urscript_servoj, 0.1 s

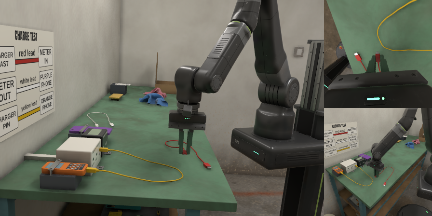R joints -23 41 98 0 41 -47, 492 116 59, 0 0 -100, 94 -34 0, 12. Torso joints 491. Base. Camera 849 893 368, -32 -92 -21, -95 32 6
servoj([-0.4067, 0.7166, 1.7149, 0.0021, 0.7071, -0.8175])
rq_move(227)
set_torso([0.491])
set_base([0.000, 0.000, 0.0000])

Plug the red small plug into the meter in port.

servoj([-0.3476, 0.7229, 1.6454, 0.0010, 0.7710, -0.5965])
rq_move(255)
